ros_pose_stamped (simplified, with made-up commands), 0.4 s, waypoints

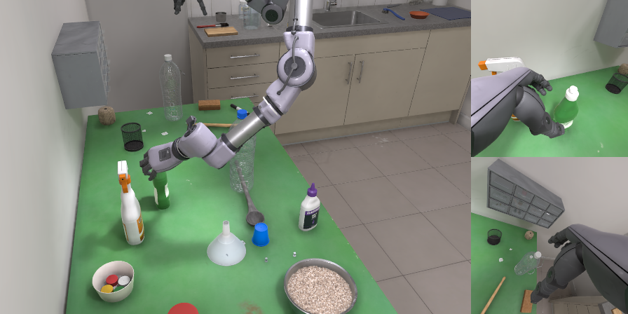R 480 -203 510, 0 0 -100, 100 0 0, 96, tips 15 -12 123, 26 105 124, 5 106 125, -16 106 122, -40 102 103. L 395 440 210, 24 -55 -80, -92 -38 -1, 73, tips 15 -3 124, 25 -91 126, 5 -91 126, -15 -92 122, -37 -88 109. Base. Camera -27 1379 891, 17 -82 -55, -98 -20 0
right_pose: {position: {x: 0.4802, y: -0.2033, z: 0.5103}, orientation: {x: 0.706, y: 0.708, z: 0.002, w: 0.000}}
right_gripper: {position: 0.0960}
right_thumb: {thumb_x: 0.0150, thumb_y: -0.0120, thumb_z: 0.1231}
right_index: {index_x: 0.0259, index_y: 0.1054, index_z: 0.1244}
right_middle: {middle_x: 0.0050, middle_y: 0.1063, middle_z: 0.1253}
right_ring: {ring_x: -0.0161, ring_y: 0.1062, ring_z: 0.1217}
right_little: {little_x: -0.0397, little_y: 0.1020, little_z: 0.1032}
left_pose: {position: {x: 0.3954, y: 0.4396, z: 0.2103}, orientation: {x: 0.788, y: -0.528, z: 0.265, w: 0.173}}
left_gripper: {position: 0.0734}
left_thumb: {thumb_x: 0.0147, thumb_y: -0.0026, thumb_z: 0.1242}
left_index: {index_x: 0.0245, index_y: -0.0912, index_z: 0.1258}
left_middle: {middle_x: 0.0050, middle_y: -0.0908, middle_z: 0.1256}
left_ring: {ring_x: -0.0148, ring_y: -0.0915, ring_z: 0.1217}
left_little: {little_x: -0.0366, little_y: -0.0875, little_z: 0.1095}
base: {forward: 0.0000, left: 0.0000, turn_left: 0.000}

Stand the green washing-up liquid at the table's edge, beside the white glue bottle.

right_pose: {position: {x: 0.4802, y: -0.2031, z: 0.5103}, orientation: {x: 0.706, y: 0.708, z: 0.002, w: 0.000}}
left_pose: {position: {x: 0.4118, y: 0.4390, z: 0.2115}, orientation: {x: 0.802, y: -0.502, z: 0.275, w: 0.172}}
left_gripper: {position: 0.0737}
left_thumb: {thumb_x: 0.0148, thumb_y: -0.0025, thumb_z: 0.1242}
left_index: {index_x: 0.0245, index_y: -0.0915, index_z: 0.1258}
left_middle: {middle_x: 0.0050, middle_y: -0.0906, middle_z: 0.1256}
left_ring: {ring_x: -0.0146, ring_y: -0.0919, ring_z: 0.1217}
left_little: {little_x: -0.0371, little_y: -0.0905, little_z: 0.1082}
base: {forward: -0.0001, left: 0.0000, turn_left: 0.000}
